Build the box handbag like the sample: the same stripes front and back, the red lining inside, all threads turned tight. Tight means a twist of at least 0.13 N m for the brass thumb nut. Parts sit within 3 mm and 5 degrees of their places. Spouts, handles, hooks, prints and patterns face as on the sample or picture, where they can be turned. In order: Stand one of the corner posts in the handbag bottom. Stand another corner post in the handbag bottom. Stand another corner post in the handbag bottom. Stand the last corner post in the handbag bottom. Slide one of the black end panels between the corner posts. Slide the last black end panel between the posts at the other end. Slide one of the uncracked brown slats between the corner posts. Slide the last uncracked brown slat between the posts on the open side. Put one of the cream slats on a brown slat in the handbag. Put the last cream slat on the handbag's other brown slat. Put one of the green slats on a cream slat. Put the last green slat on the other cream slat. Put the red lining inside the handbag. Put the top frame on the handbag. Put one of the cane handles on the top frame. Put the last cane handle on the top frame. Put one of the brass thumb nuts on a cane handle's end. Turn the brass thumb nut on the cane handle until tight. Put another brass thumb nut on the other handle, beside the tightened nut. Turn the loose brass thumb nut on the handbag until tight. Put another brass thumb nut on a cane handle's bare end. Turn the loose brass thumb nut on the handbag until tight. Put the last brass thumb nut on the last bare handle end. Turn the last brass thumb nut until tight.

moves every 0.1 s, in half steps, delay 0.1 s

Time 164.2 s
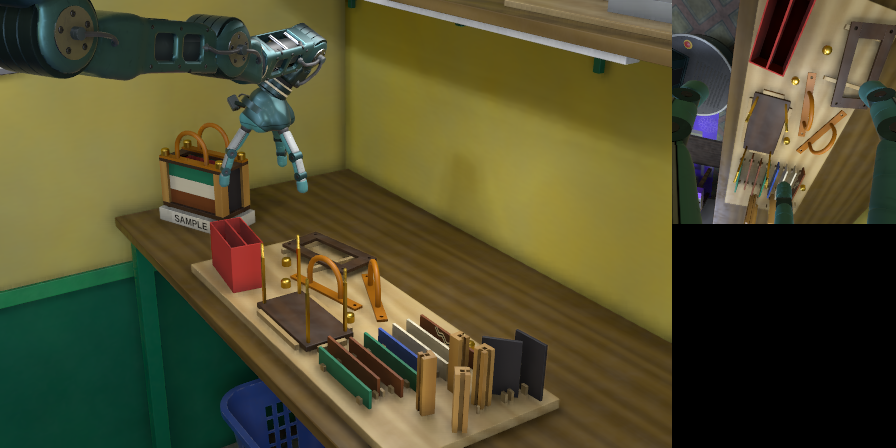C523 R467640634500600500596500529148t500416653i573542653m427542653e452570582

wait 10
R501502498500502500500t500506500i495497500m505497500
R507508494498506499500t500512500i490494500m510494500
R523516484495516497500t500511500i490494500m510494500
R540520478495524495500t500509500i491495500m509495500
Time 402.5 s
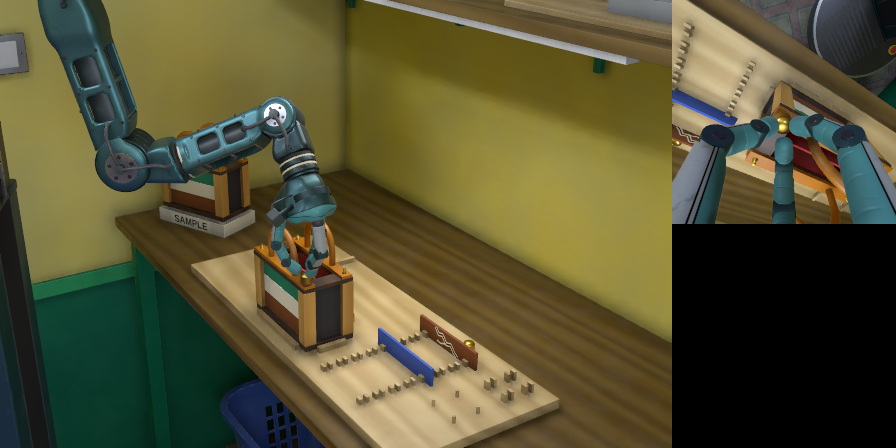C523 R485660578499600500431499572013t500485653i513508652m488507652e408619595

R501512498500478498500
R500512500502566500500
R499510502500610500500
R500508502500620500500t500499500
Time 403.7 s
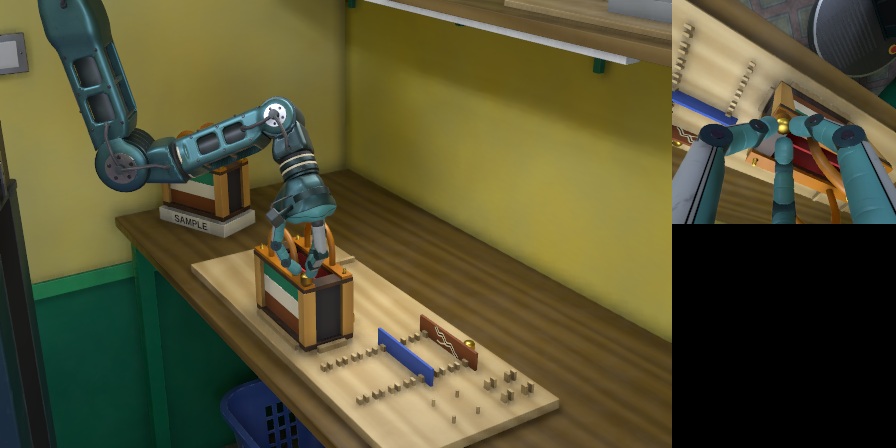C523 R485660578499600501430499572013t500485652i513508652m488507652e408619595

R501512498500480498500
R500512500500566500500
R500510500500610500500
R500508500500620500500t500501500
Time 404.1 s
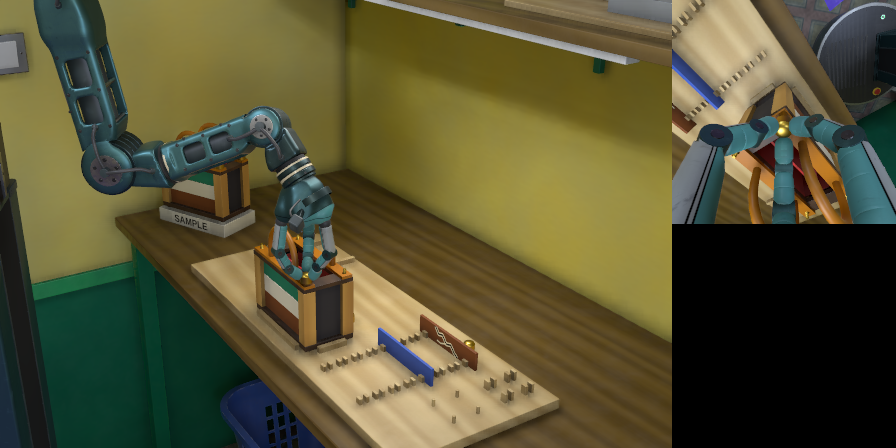C523 R485661578500600500432500573013t500485652i513507652m488507652e410619595

R500502500500620500500
R500496500499604502500
R500494500499524502500i500500501
R500492500499438502500t500501500
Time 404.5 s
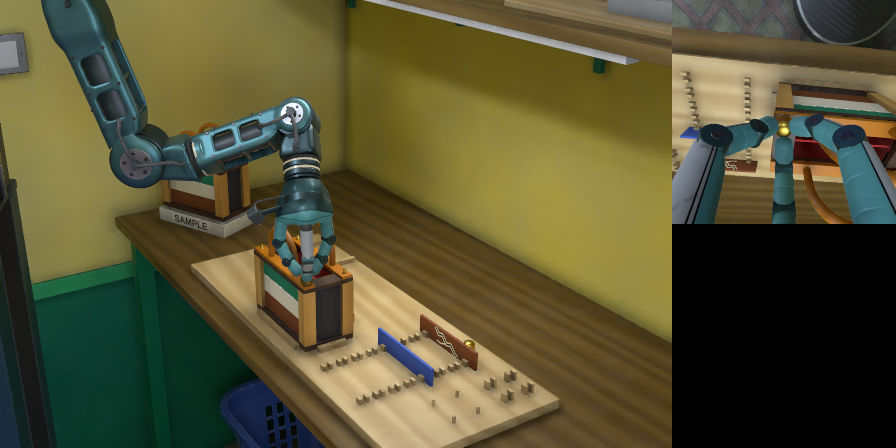C523 R485661578501600500500500600013t500485652i513508652m487507653e419617596

R496492501500392502500
R496496499500384500500i499499500
R498502499500382498500
R501508498500398498500
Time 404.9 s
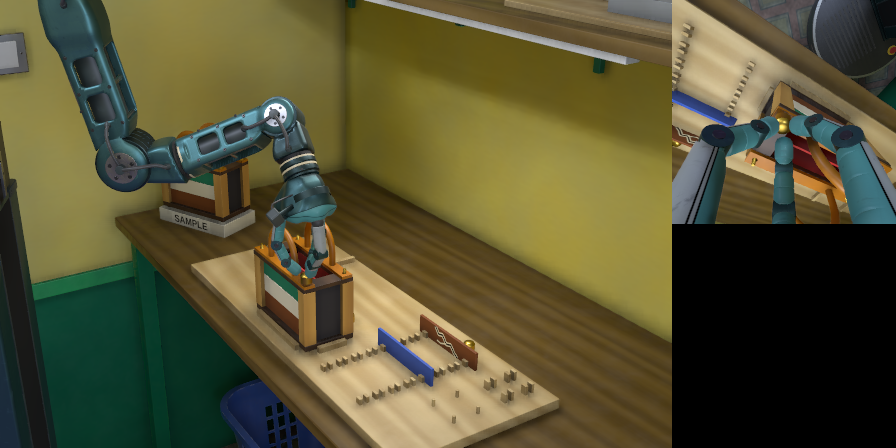C523 R485660578499600500430499572012t500486652i513507653m488507652e408619595

R503512497500480498500
R502514500500566500500t500499500
R499512502500610500500i500500499
R500508502500620500500t500498501
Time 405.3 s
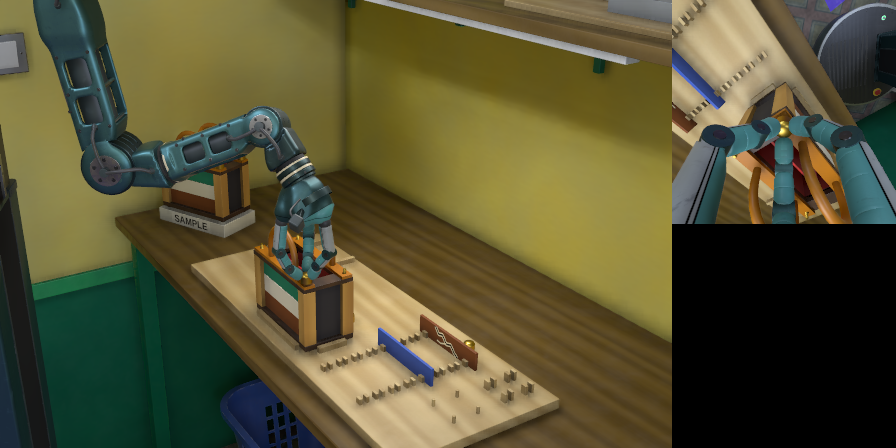C523 R485661578500600500432500573012t500486652i513507653m487507652e410619595

R500504500500622502500
R500498500499606502500
R500494500499526502500t500499501
R500492500499438502500
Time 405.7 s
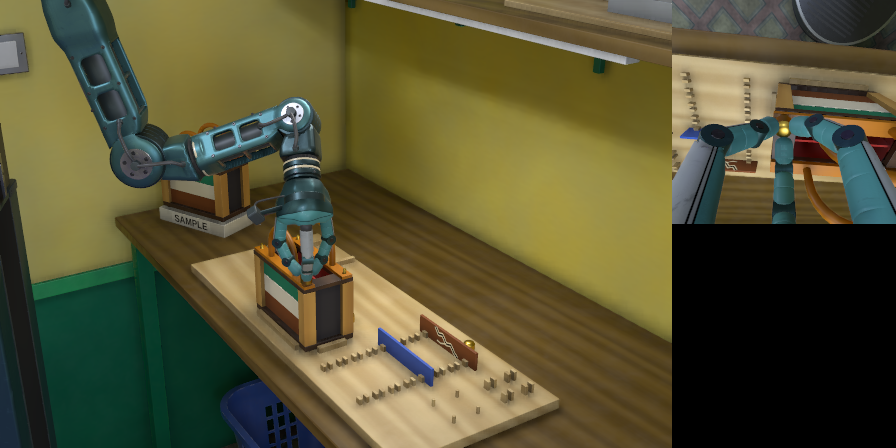C523 R485661578501600500500500600013t500485652i513508652m487507652e419617596

R498494499500392502500
R496496499500382500500
R498500499500382498500t500501500
R502504500500390498500
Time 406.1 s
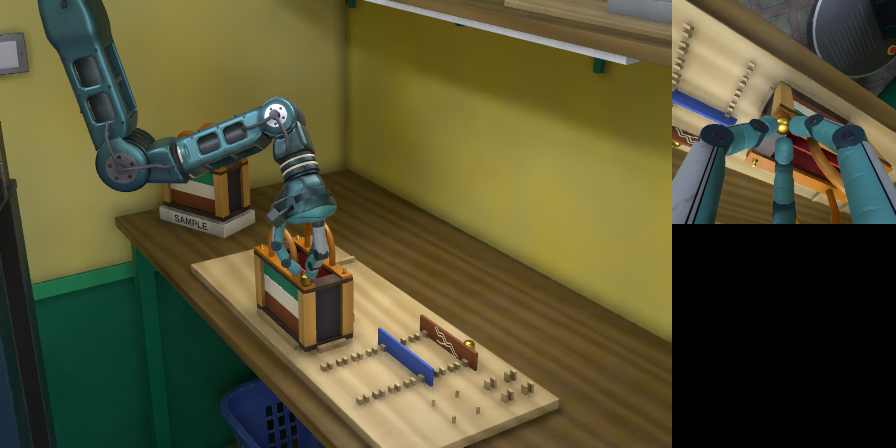C523 R485660578499600501430499572013t500484653i513507652m488507652e408619595

R504504499500432498500
R502502500500474498500
hold
hold
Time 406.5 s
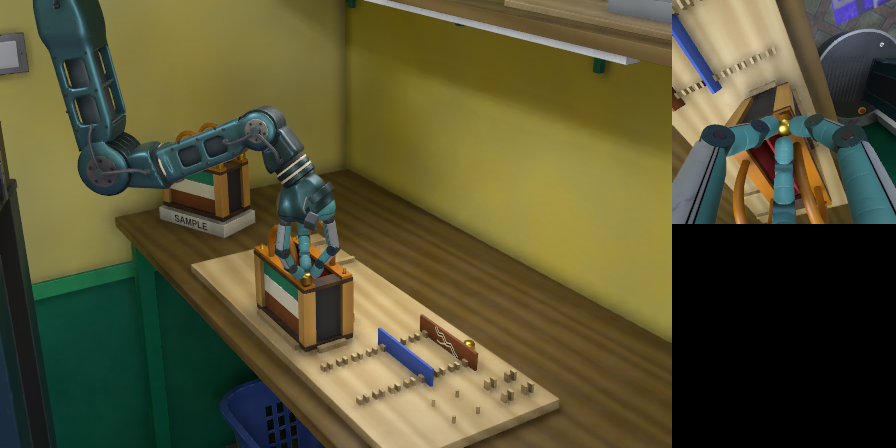C523 R485660578500600500407500537013t500485653i513507652m488507652e405620594

hold
hold
R500508500500550502500
R498514500500598502500
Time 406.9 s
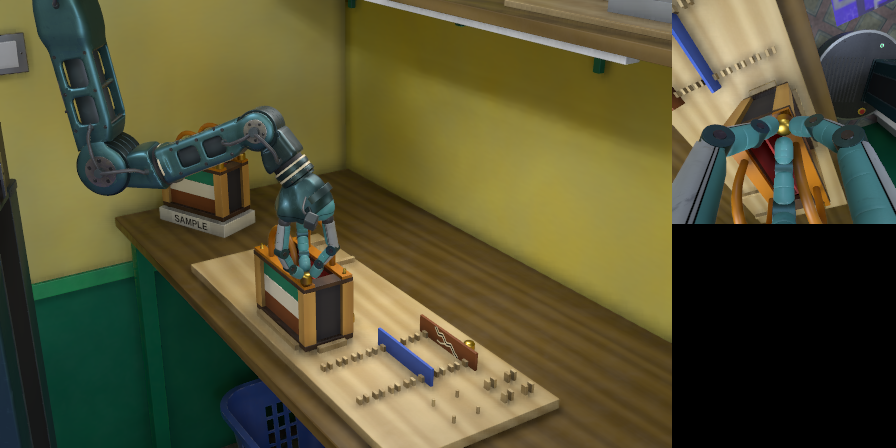C523 R485661578500600500409500541013t500485653i513507652m488507652e406620594

R500512500498616500500
R500508500498618500500t500500499
R500504500500620502500
R500498500500604502500i500500501
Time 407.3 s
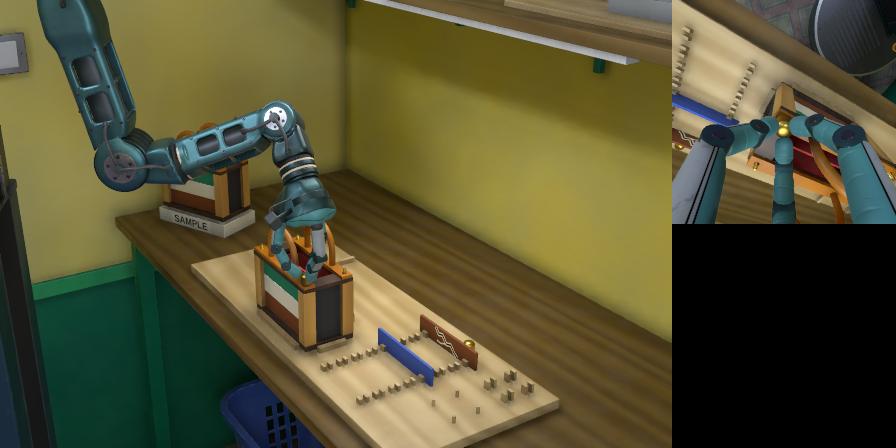C523 R485661578501600500470500595013t500485652i513508652m487507652e417617596

R500494500499524502500
R498492500499436502500t500501500m499500500
R496492501500390500500i499499500
R498496499500382500500
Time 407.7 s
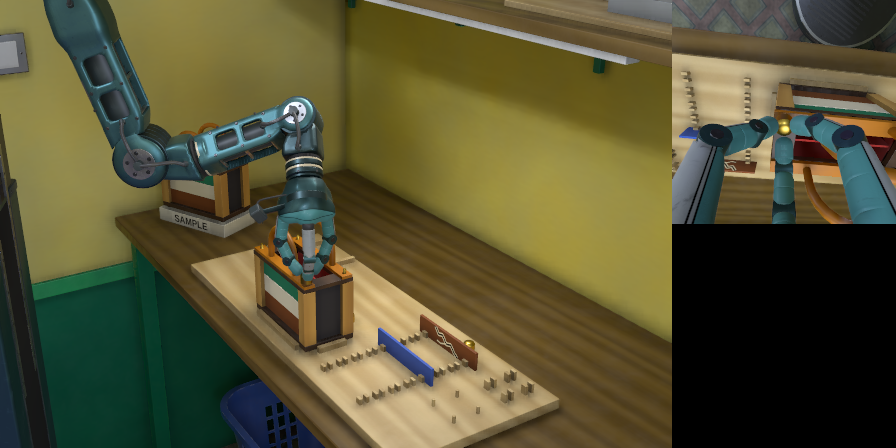C523 R485660578499600500468500595013t500485652i513508653m487507652e414618595

R500502498500382500500
R501508498500398498500
R501512498500478498500
R500512500500566500500
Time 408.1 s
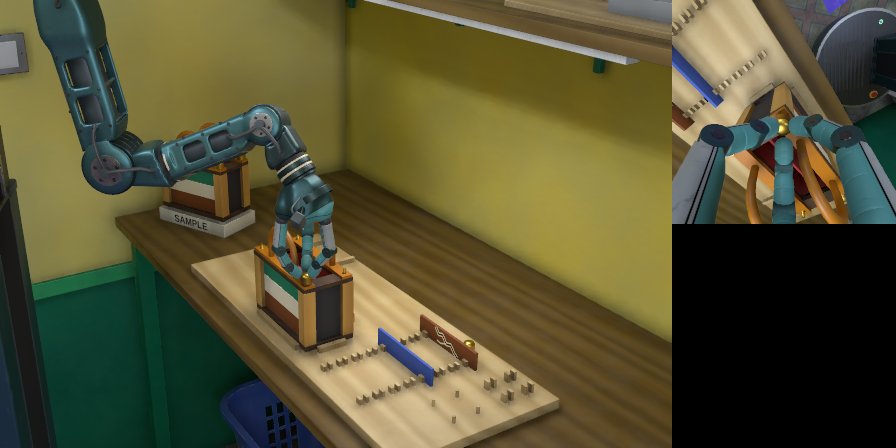C523 R485661578500600500412500548012t500486652i513507653m487508652e406620594

R499510502500610500500t500499501m501500500
R500508502500620500500t500499501i500500499
R500504500500622502500
R500498500500606502500
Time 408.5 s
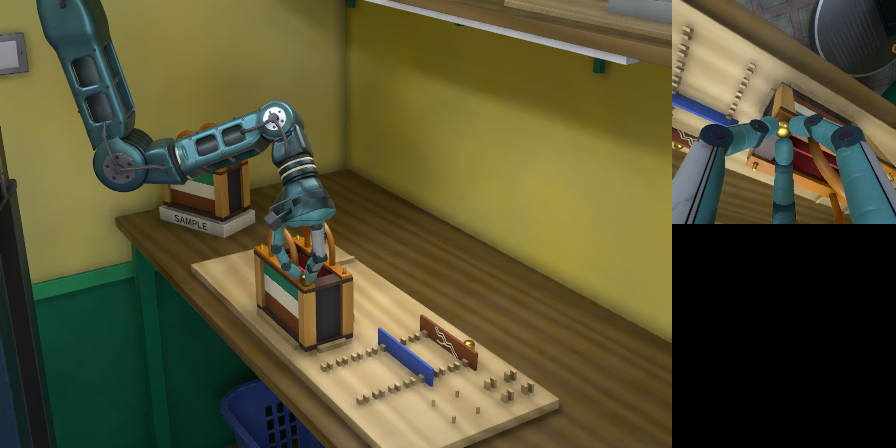C523 R485661578501600500469500595013t500485652i513507652m487507652e417617596

R500494500499526502500
R500492500498438500500
R498492500498392500500
R496496499500382500500
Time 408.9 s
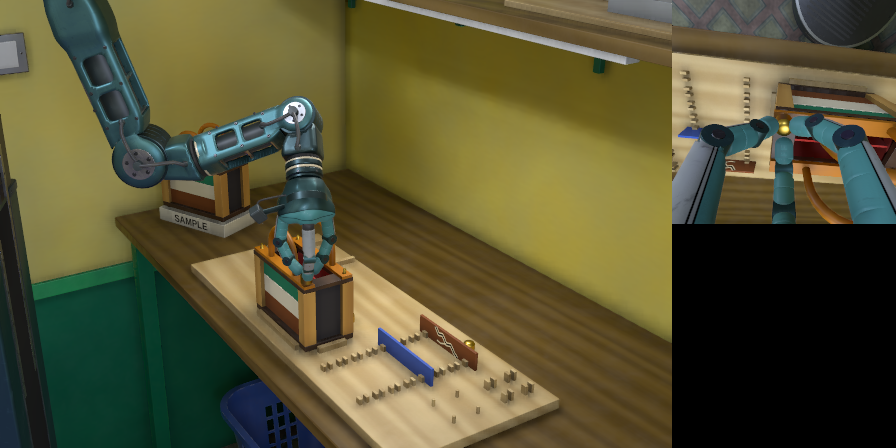C523 R485660578500600500468500595013t500485653i513508652m487507652e414618595

R498504499500382500500
R501508498500398498500
R501512498500480498500
R500512500500566500500
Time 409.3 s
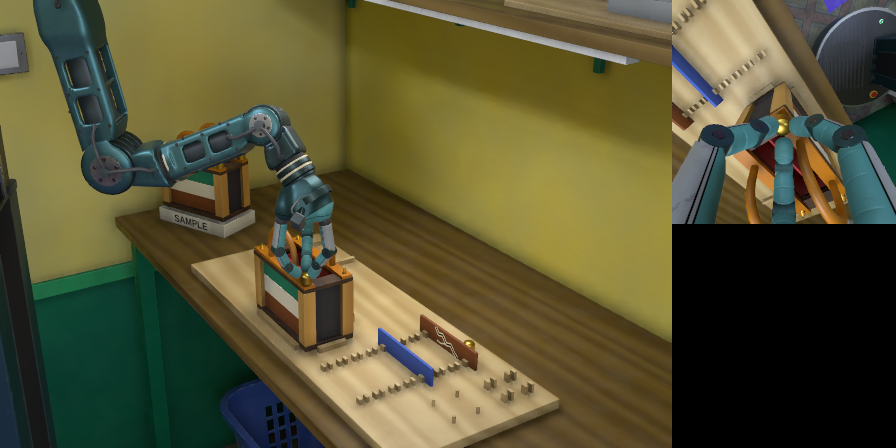C523 R485661578500600500412500547013t500485653i513508652m487507652e406620594

R500510502500610500500
R500508502500620500500i500500501
R500502500499622502500
R500498500499606502500
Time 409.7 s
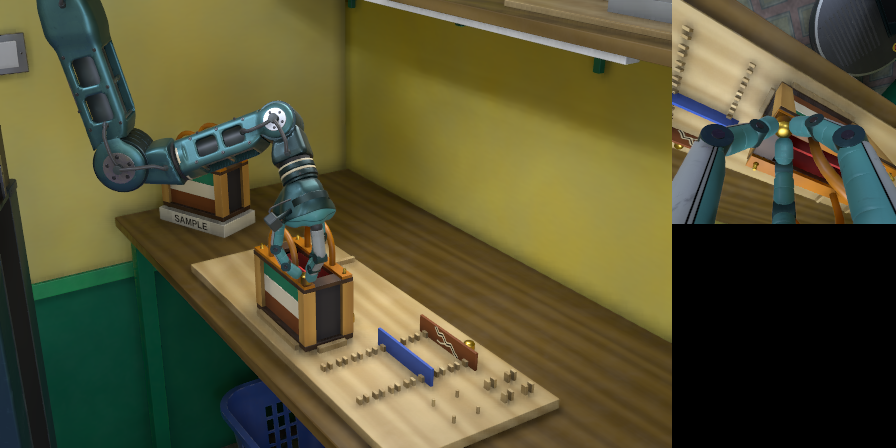C523 R485661578501600501469500595013t500485653i513508652m487507652e417617596

R500494500499524502500t500501499
R500492500500436502500
R498492500500392500500i499499499
R496496499500384500500t500501500
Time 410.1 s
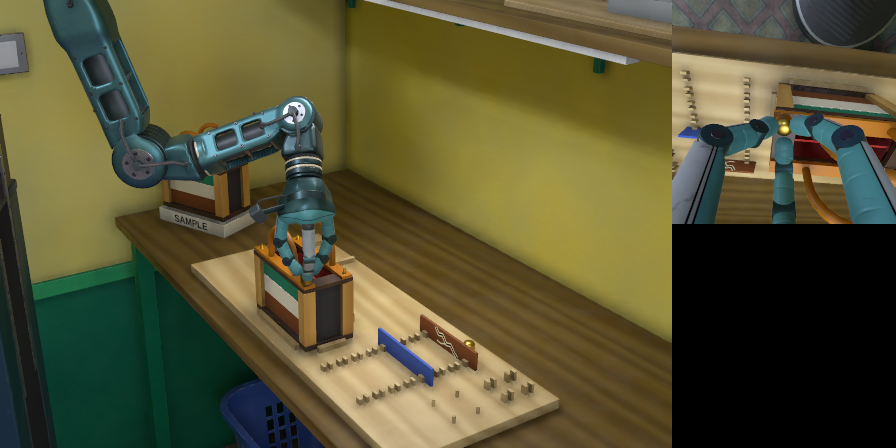C523 R485660578500600501467499595013t500485652i513508653m487507652e414618595

R498504499500382500500t500500501
R501508498500398498500
R502512500500478498500
R500514500500566500500
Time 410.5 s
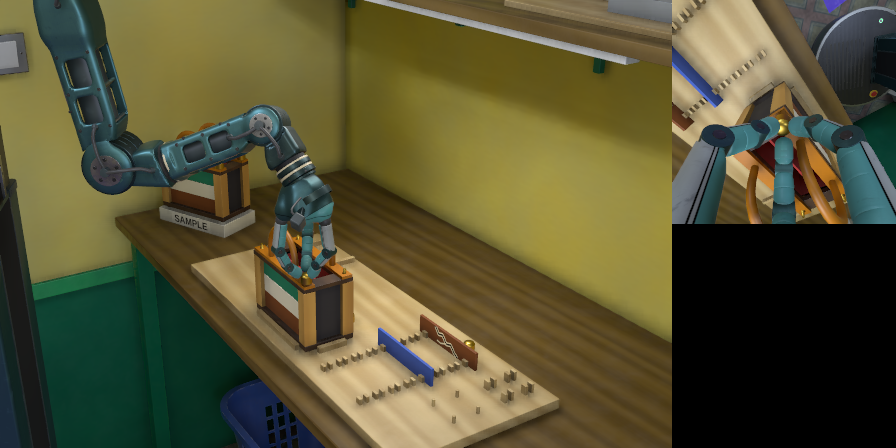C523 R485661578500600500412500548011t500487652i512507652m487507652e406620594

R499512502500610500500t500498501
R500510502498620500500
R500506502499622502500t500497501
R500500500500606502500
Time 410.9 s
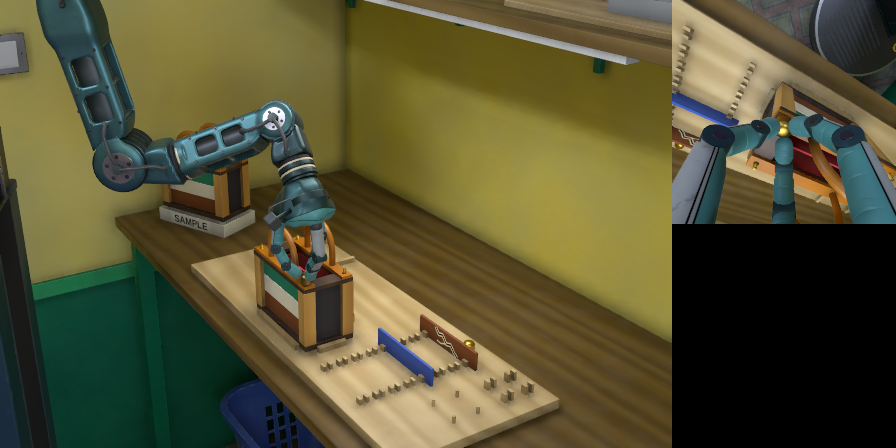C523 R485661578501600500469500595012t500486652i513507652m487507652e417617596

R500494500500524502500
R500492500499438502500i500500501
R498494499498394500500
R496496499500384500500t500501500
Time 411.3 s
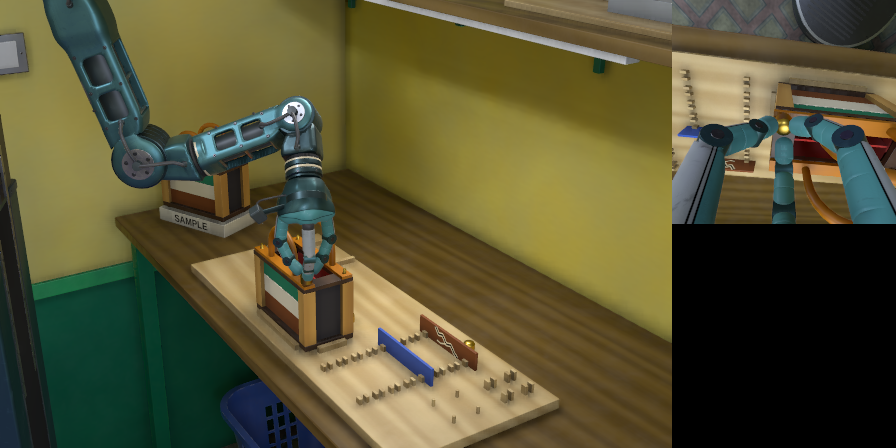C523 R485660578500600500468500595014t500484653i513507653m487507652e414618595

R498502499500382500500
R501508498500398498500i500500499
R502512500500478498500
R500512500500566500500
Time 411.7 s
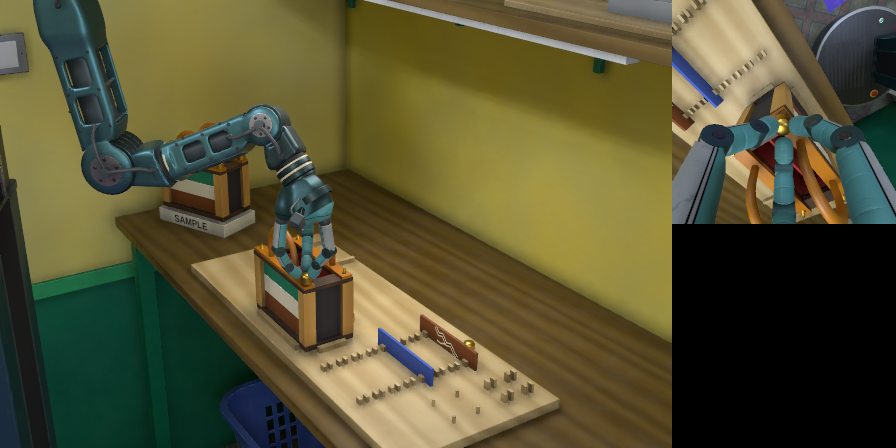C523 R485661578500600500412500548013t500486653i513507653m487507652e406620594

R500512502500610500500
R500508502498620500500
R500502500499620502500
R500498500500606502500
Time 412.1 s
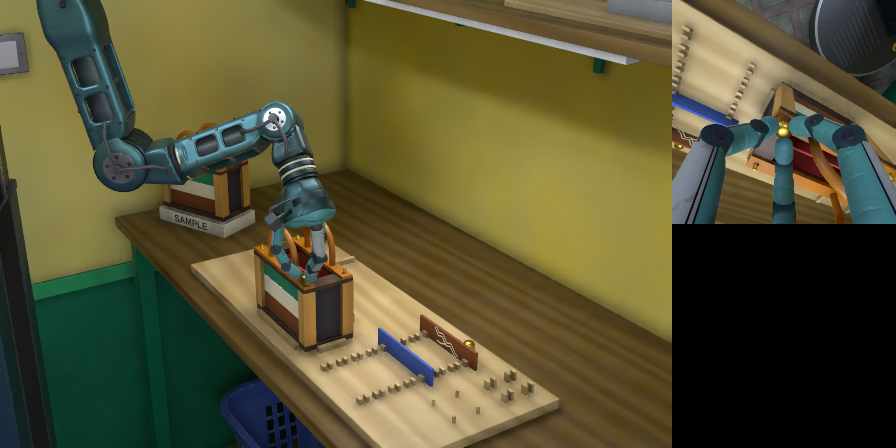C523 R485661578501600500469500595013t500485653i513507652m487507652e417618596

R500494500499526502500
R500492500499436502500
R498492500500392500500
R496496499500384500500
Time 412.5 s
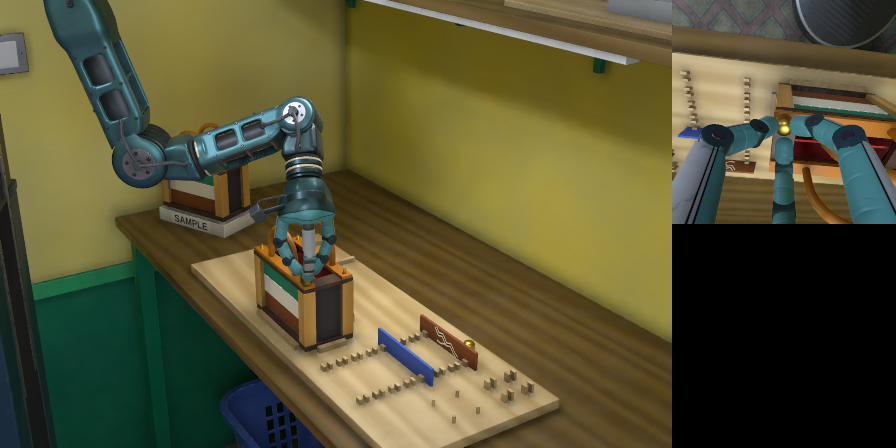C523 R485660578500600500467500594013t500485653i513508652m487507652e414618595

R498504499500382500500
R501508498500398498500
R502512500500480498500
R500514500500566500500
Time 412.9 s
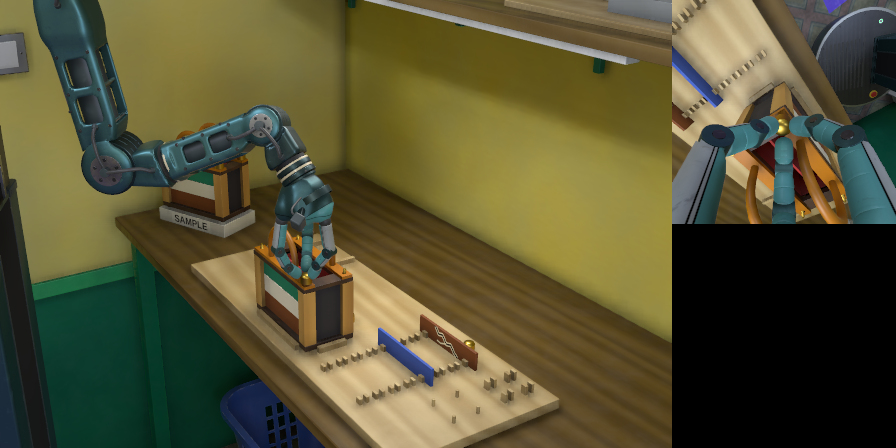C523 R485661578500600500412500548013t500486652i513508652m487507652e406620594

R499510502500610500500
R500508502500620500500
R500504500499622502500
R500498500499606502500
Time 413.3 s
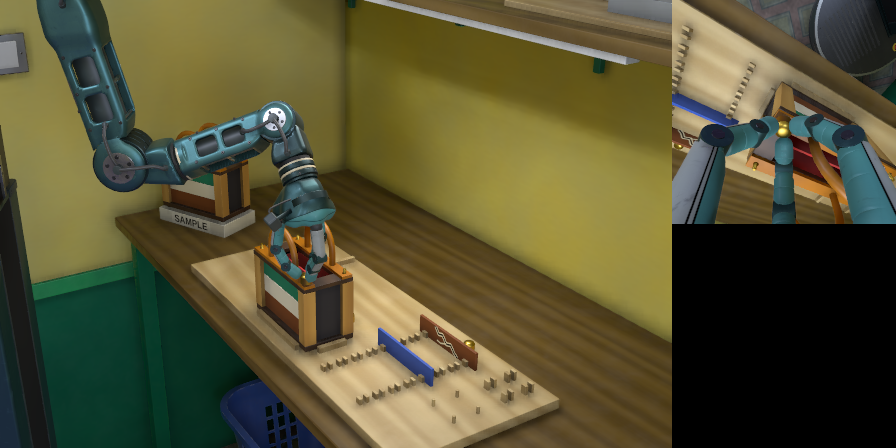C523 R485661578501600501469500595013t500485652i513508652m487507652e417618596

R500494500499524502500
R500492500499436502500
R498492500500392500500i499499500
R496496499500384500500
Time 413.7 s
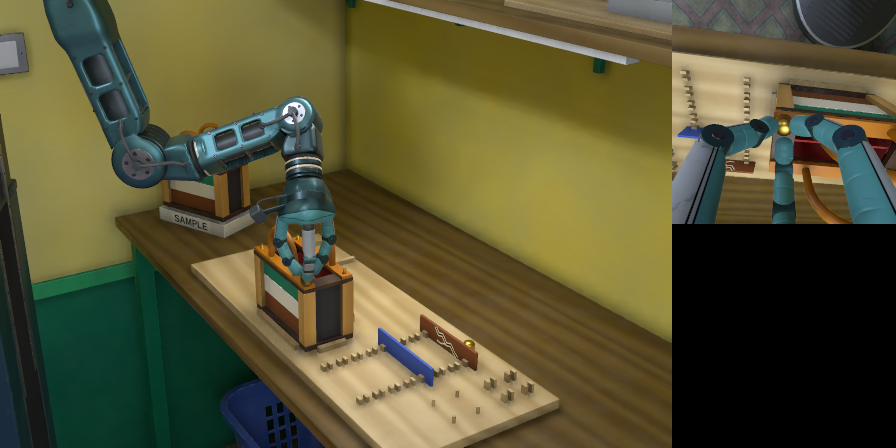C523 R485660578500600500467500594013t500485653i513508652m487507652e414618595

R498502499500382500500
R501504498500392498500
R503504497500432498500
R502502500500474498500
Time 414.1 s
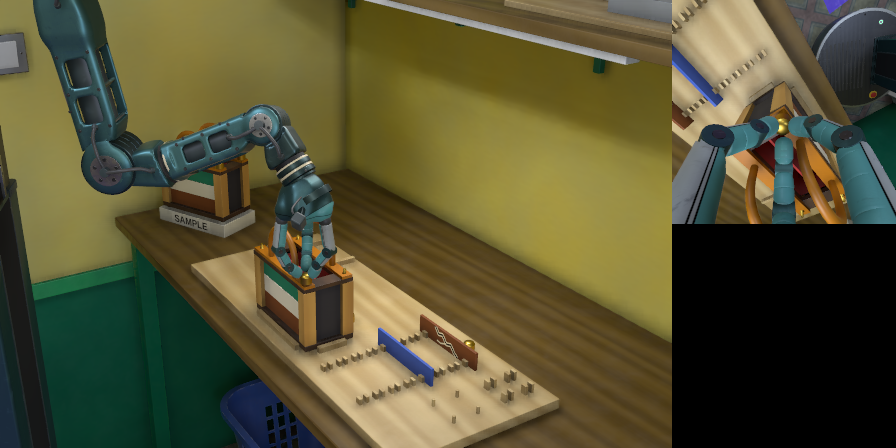C523 R485660578500600500409500542013t500485653i512507652m487507652e406620594

hold
hold
Ri501500500
hold
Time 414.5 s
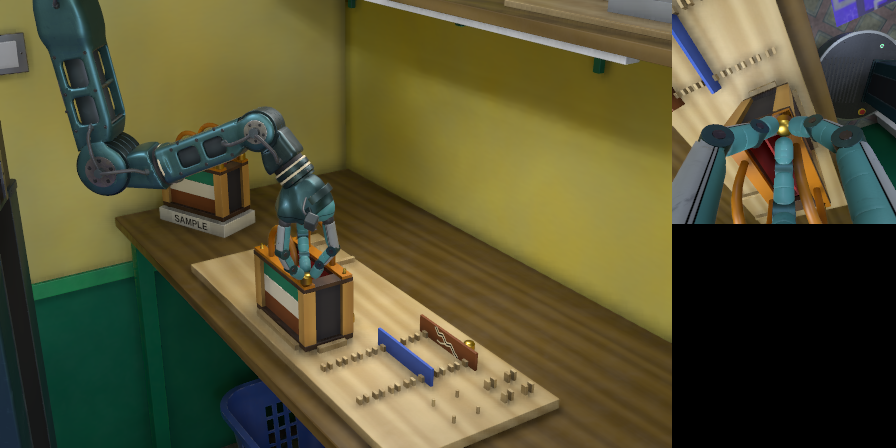C523 R485661578501600500407501537013t500485653i512507652m487507652e405620594

R500504500500526502500
R498512500500572502500
R500512502500606500500
R500510502500618500500
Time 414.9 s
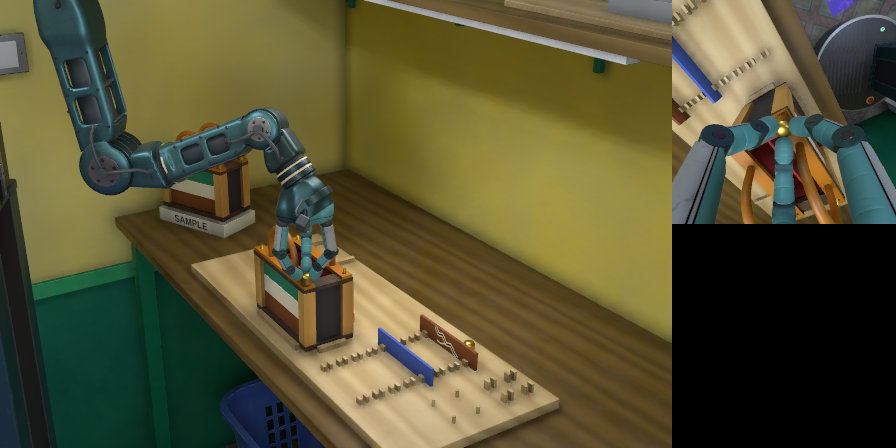C523 R485661578500600500425500566013t500485653i513507652m487507652e409619595

R500506500500620502500
R500500500499620502500
R500496500499568502500
R500492500499474502500t500501499
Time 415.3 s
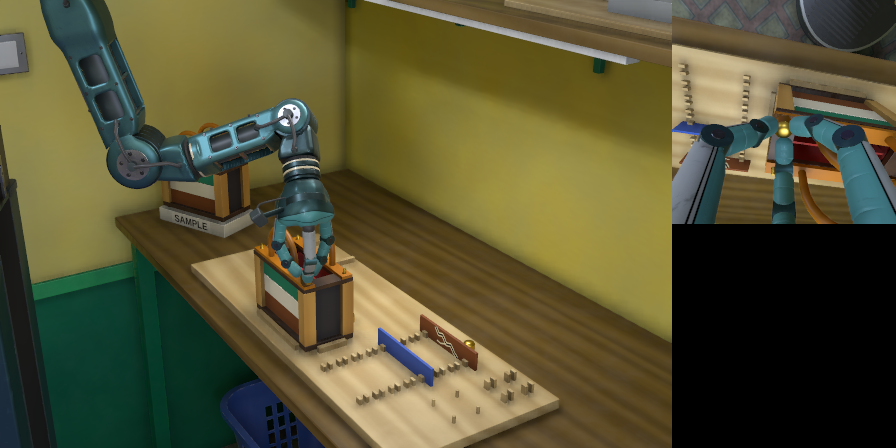C523 R485661578501600500499500600014t500485653i513508652m487507652e420617596

R498492500500408502500i499499500
R496494501500386500500
R498500499500382500500
R500506498500380500500t500500501
